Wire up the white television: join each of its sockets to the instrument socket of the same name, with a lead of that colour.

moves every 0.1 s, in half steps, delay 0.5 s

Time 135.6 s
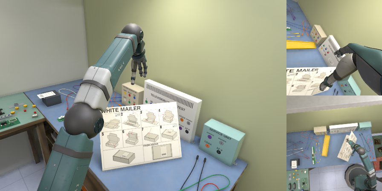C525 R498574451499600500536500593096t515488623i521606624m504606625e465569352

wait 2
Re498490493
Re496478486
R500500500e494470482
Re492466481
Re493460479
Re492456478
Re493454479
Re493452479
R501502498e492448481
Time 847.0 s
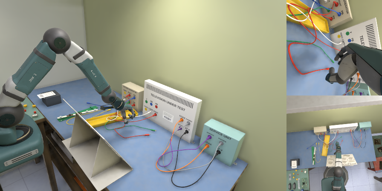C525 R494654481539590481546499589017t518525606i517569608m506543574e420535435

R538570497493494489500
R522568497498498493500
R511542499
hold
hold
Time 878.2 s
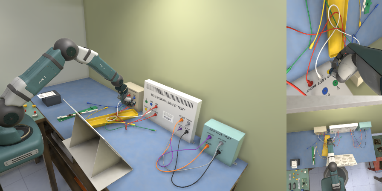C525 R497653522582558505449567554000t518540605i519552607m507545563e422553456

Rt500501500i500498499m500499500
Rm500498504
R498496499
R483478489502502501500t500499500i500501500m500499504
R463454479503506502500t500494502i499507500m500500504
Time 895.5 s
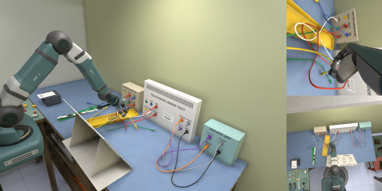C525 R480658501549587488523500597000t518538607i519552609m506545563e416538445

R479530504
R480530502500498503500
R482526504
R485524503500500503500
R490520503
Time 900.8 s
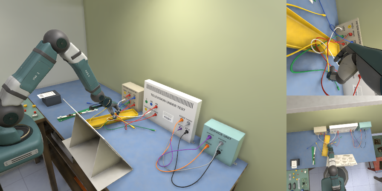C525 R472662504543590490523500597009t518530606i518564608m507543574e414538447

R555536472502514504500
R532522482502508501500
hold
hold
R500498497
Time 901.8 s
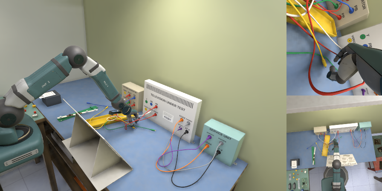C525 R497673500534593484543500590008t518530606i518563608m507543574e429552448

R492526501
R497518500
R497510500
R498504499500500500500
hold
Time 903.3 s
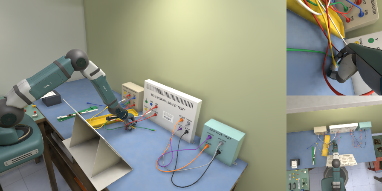C525 R493680500539591485537500593002t518535607i519559608m507543574e430556451

Rt501511495i502489494m500500497
Rt501510495m500500497
Rm500500497
Rm500500497
Rm500500497
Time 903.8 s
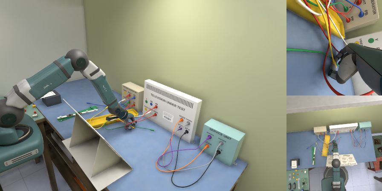C525 R493681500539591485537500593000t518536605i519556607m507544572e430556451

R500498500
R500486500i502489494m500500497
R503472500t501508496i502491495m500500497
R502458501497496498500t501505498i501494497m500500497
R500452503494492498500t501504499i500495498m500501498
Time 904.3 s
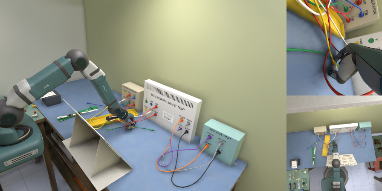C525 R493681500539591485536500593000t517536605i519556607m507544568e430556451

R499462507487486497500
R501474511481478495500m500501499
R502482514478474495500
R500486513478474495500
R500488513478474495500
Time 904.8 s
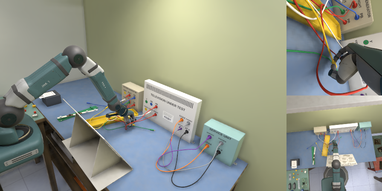C525 R493672500541590484534502594000t517536606i520556608m507544563e427550449

R500488513478472495500
R500488513478472495500
R500488513480472497500
R500488516481472495500
R502490517481470495500
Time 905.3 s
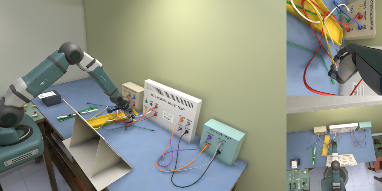C525 R493667503549584477512520597000t517535606i520556608m507545562e424548449

R505490519480470497500
R508490522481470498500
R511492524482470496500
R514492524482470496500i500495497
R513492526481470498500t501506497i500494497
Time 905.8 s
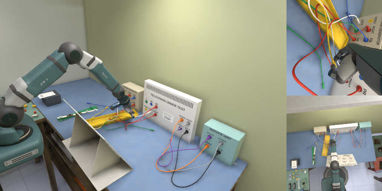C525 R494664507559577477486538591000t517535606i520556608m507545562e423549451

R513492526483470499500t501507496i501492496
R513492526484470498500t501506497i501494497
R513492526484470498500t501507497i501493496
R515496527486472499500t500506497i500494496
R519502528487474500500t500505498i500495497
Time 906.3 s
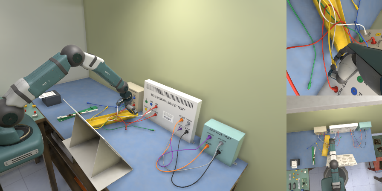C525 R497661514567572482463554576000t517535606i519556608m507545562e424554454

R528514532491482498500t501506497i501494496
R534522534496492499500t501507497i501493496
R531520532t501508496i502492495
R526514525t501509496i502491495
R514508514501500498500t501510495i502490494
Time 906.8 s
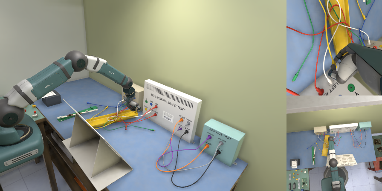C525 R502660522572569491446564554000t517536606i519556608m507545562e427562459

Rt501507497i501493496
Rt501504498i501495497
hold
hold
R503498502501498498500
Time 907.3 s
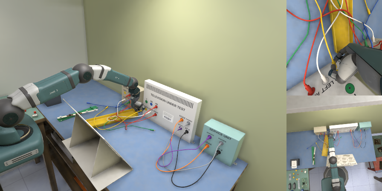C525 R509664529572569492444565551000t517536606i519555608m507545562e431577463

R508498506502498497500
R511500506502500497500
R509500505502500497500
R506502505
R505504507
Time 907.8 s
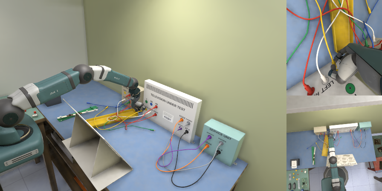C525 R509664529573568493444565551000t517535606i519556608m507545562e431576463

R503506505
R503504505
R503502505
R505500504t500506498
R506500505t500507497i500494497
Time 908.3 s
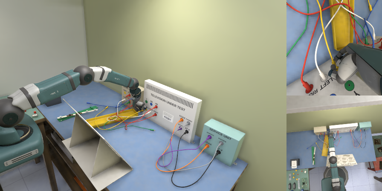C525 R511665531574567494445566552000t517535606i519556608m507545562e431579463

R506498505t500508497i501493497
Rt500509496i501492496
Rt501510496i502490495
Rt501511495i502489494
hold
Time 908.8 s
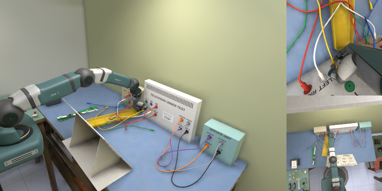C525 R512665532574567494445566552000t518535605i519555607m507545562e431582464

Rt501513494i502488493
R505498504t501516491i503485490
R508498506
R511498509i503484490
R511498509
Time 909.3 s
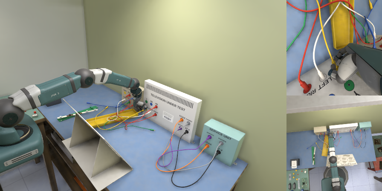C525 R512665532574567494445566552000t518536605i519555608m507545562e432582464

R511496511
R511496511
R513496510501500498500
R513494510
R511494511
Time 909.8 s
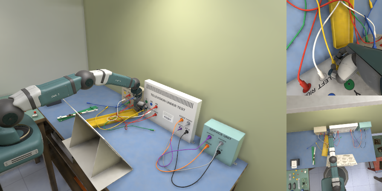C525 R513665533574567494445566552000t518536605i520555607m507545562e432585464

hold
hold
R506498505t500512494i501488493
R500500500t500504498i500495498
R498500499t500499500i500501500
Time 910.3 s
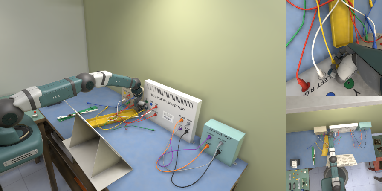C525 R514665534574567494445566552000t519537605i520555607m507545562e432588464

Rt500497500i499503500
R493494499t500495501i500505500
R484490498499498502500t499492502i499511500m500499505
R480484497t498491502i498509500m500499506
R480482500500498500500t498497500i498505500m500501507
